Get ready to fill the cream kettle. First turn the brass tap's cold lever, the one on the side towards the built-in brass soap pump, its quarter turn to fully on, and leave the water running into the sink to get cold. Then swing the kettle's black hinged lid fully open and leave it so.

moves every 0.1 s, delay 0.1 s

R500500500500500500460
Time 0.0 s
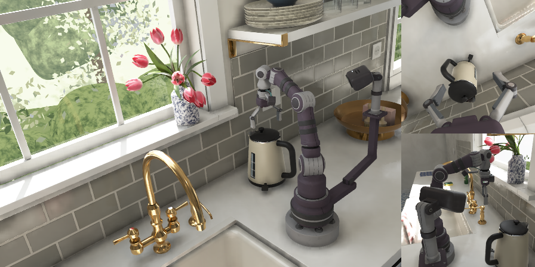C525 R541643558500600500407500462092e565611521

R491504496502504504460
R479510489505510511460
R463518482507518519500
R450524474506523527460
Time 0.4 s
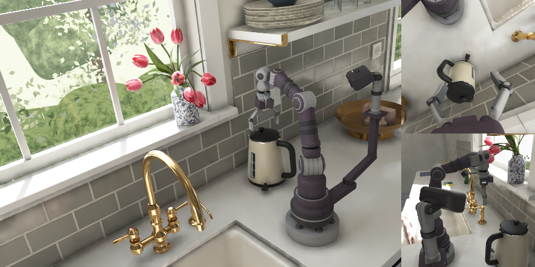C525 R538644557494600503406495467082e565610519

R441528468501526532466
R436528464495527536500e488499462
R434527461487526537500
R434523461482525535500
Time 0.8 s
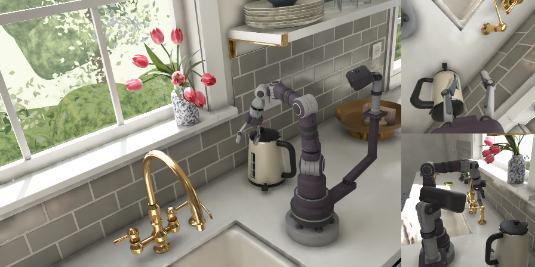C525 R518654546460591511408460496044e562608504

R435522461476524531500
R435522460472523525500
R436524461469522519500
R437526462467521513500
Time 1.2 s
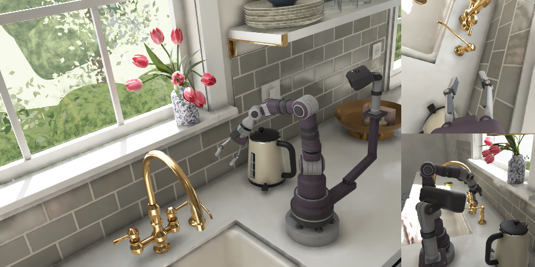C525 R498661534437578501427440532044e563608508

R438531465467520507500
R440538468469518501500
R443546472472516496500
R448551476477513493500
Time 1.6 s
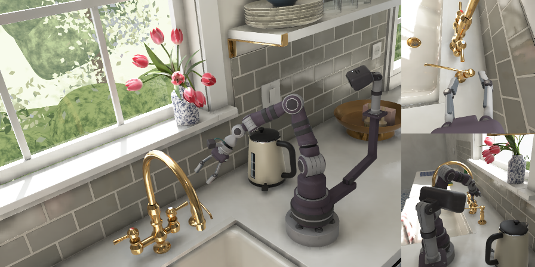C525 R481669525432572489438450561044e558612523

R456550481483510492500
R464544486489507493500
R475532491
R486520495
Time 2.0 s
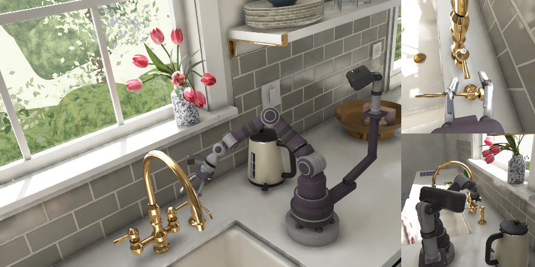C525 R467683519436575483442467574044e542625532

hold
hold
hold
hold
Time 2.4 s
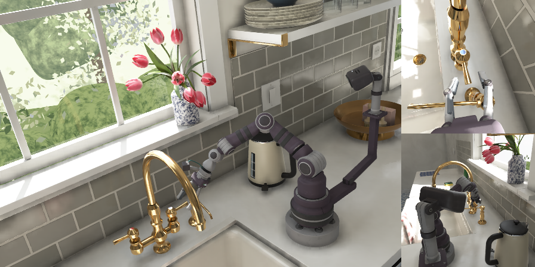C525 R465687518437576483442469575044e537629531

R499501500500500500464
R496504498
R493508496
R494507496500501500500
R497505496499502500500
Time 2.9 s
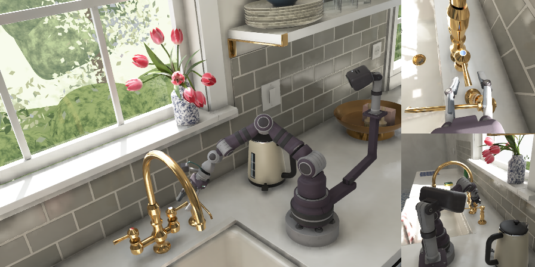C525 R464689517437576483442469576034e535631531

R500502496497507500500
R502501495494512499500
R504500493492517499500
R504500492491520499500
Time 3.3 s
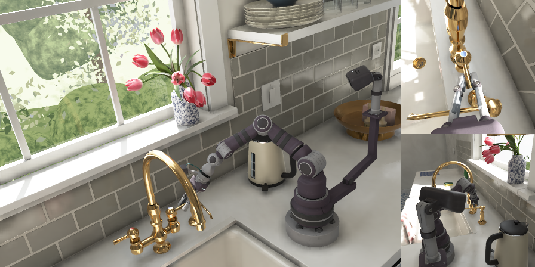C525 R464689516436575485448472581012e535631531

R504500492490522499500
R503500491489522499500
R503499491489523500500
R502499490488523500500
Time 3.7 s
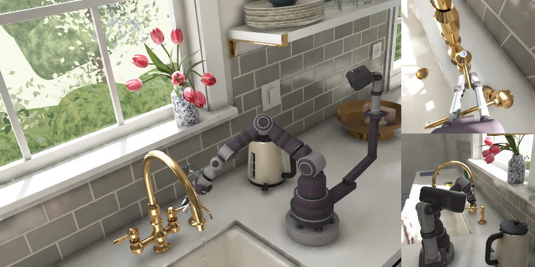C525 R465689513435575492468482593011e535630529

R502499490488523501500
R501499490488523501500e495503495
R500499490488522501500
R500499490488522501500
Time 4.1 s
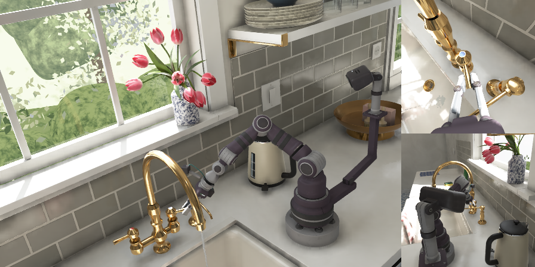C525 R466689510433575500492493599012e534629527

R499499490488522502500
R498500490488522502500
R498500490488522502500
R497500490488522502500
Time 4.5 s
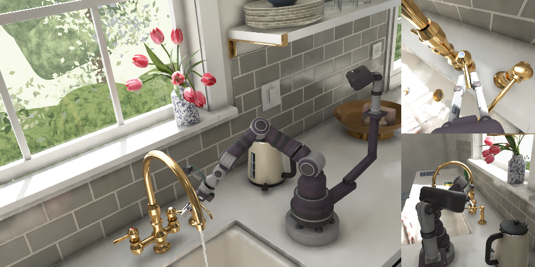C525 R466689507433574507516506599012e531630524

R497500490489522503500
R496500490489522503500
R495500490489522503500
R495500490488522503500
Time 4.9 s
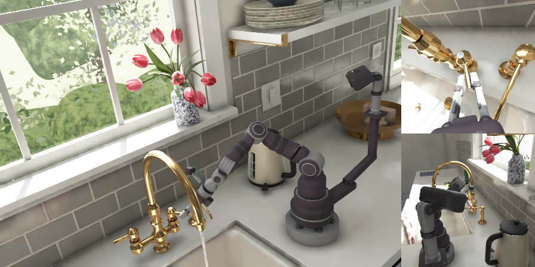C525 R465689504434574514539517591012e528632520

R494500490488522504500
R494500491489522504500
R494500491490520504500
R494500493492517504500
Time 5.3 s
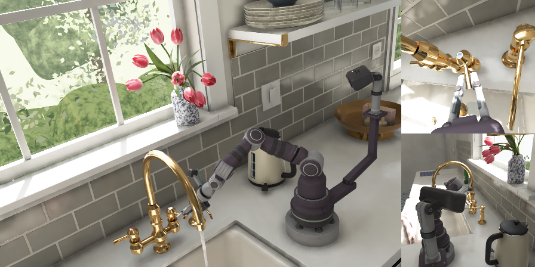C525 R463689502436573521558529576012e525634515

R496500495494512503500
hold
hold
hold
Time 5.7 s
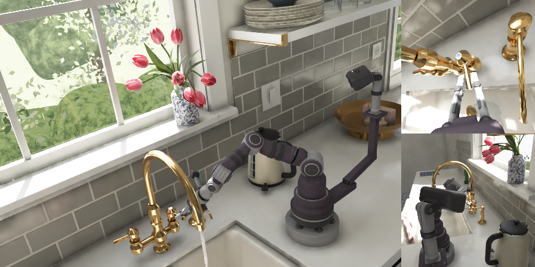C525 R463689501437573525566535566012e524636511

hold
hold
hold
hold
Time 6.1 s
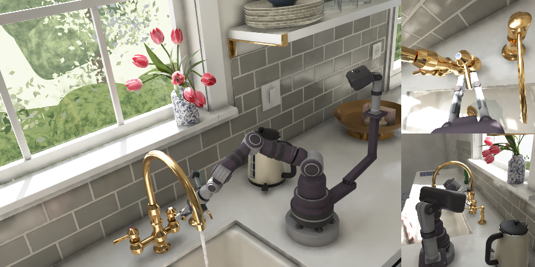C525 R463689501437573525567535566012e524636511

R498500497e502494492
Re503490489
Re505488486
R498500497499500500532e505489486
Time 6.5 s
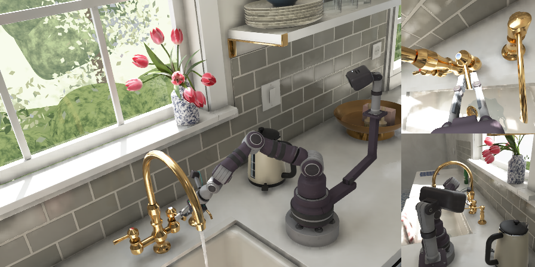C525 R463689501437573526567535566012e524635510

R499500498e504491489
R500499498
R501498498
hold
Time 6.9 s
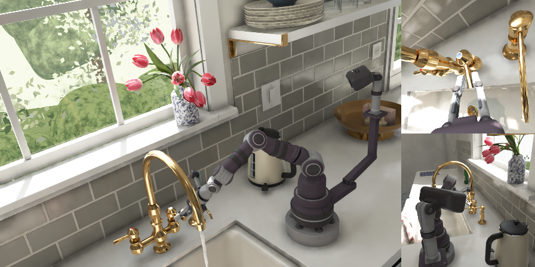C525 R462689500436573525567536565020e526632506

R508491498501500500500
R517482495
R529469494502499499500
R539459495504499498500
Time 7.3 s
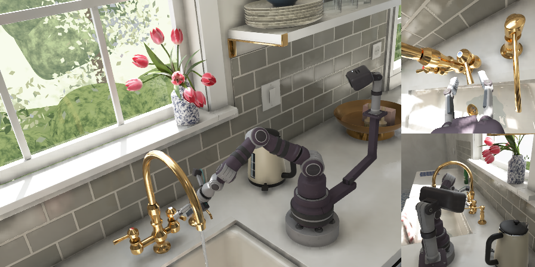C525 R465686499436573525567535566044e527629506

R546453502505499497500
R550452512505500497500
R550456523505500497500
R548462533506500497500
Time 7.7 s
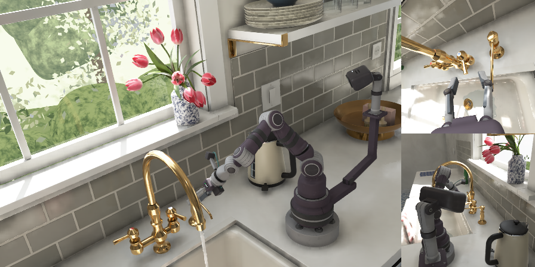C525 R479671500438573527567532568044e539617507

R547469540507499497500
R546475546507500496500
R547479551507500495500
R547481553505500495500
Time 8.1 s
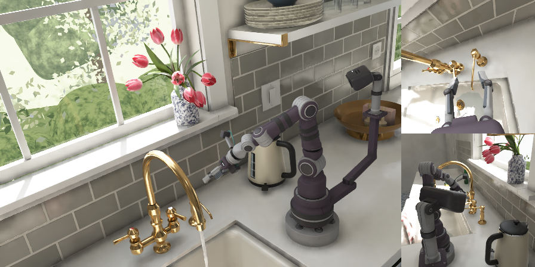C525 R493661512439572531567526570044e562608503

R547482554504499496500
R546483555504499497500
R546484556505499497500
R546486557505499497500
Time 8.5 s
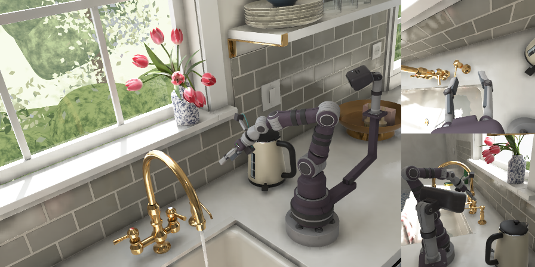C525 R508655532442573535567519572044e576611492

R547488557505499497500
R547489558505499497500
R547491559505500497500
R547493559506500496500
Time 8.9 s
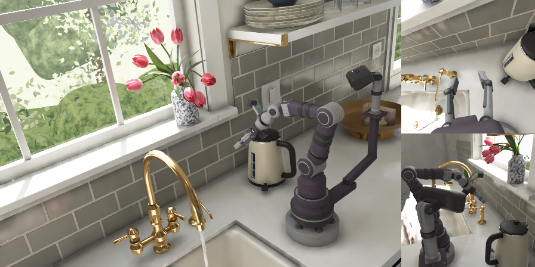C525 R520652547443573537567514573044e576611492

R547495560506500496500
R547498561506500496500
R546501562506500496500
R544505563506500496500
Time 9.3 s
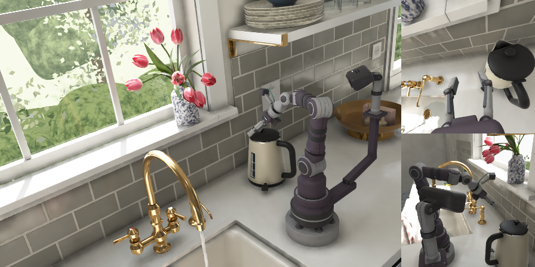C525 R534650566445573541567509574044e572608500

R539509561505499495500
R532512555505499495500
R522512543
R513509526
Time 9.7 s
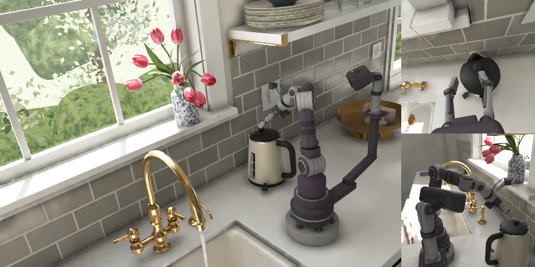C525 R545652584448573545567502574044e566610518

hold
hold
R501501502
hold
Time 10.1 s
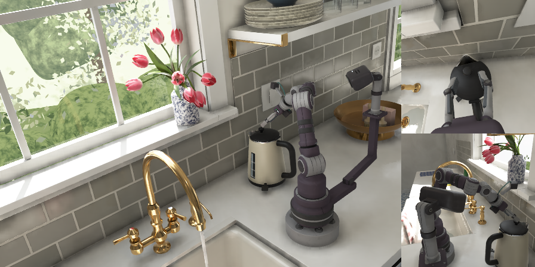C525 R547654589449573545567500575044e565612526

hold
hold
hold
R499501501
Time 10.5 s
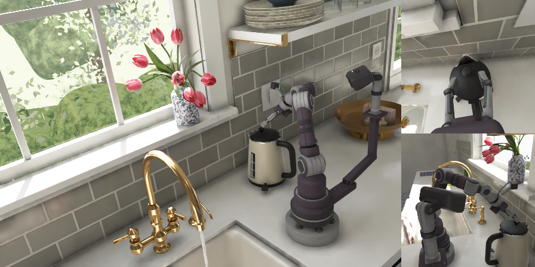C525 R547654589449573545567500575044e565613526

R493509504499500499500
R487518507498500498500
R484523510
R485523511499501498475
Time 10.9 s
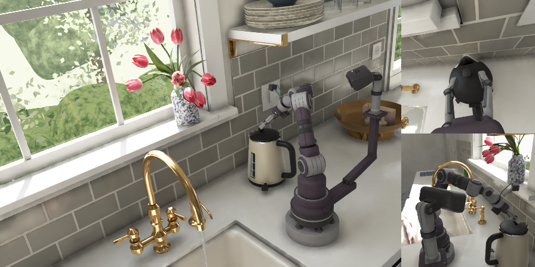C525 R545657590450574545567500575044e565613527

R490516508500501500500
R494509504502501502500
R498503502502500502500
hold
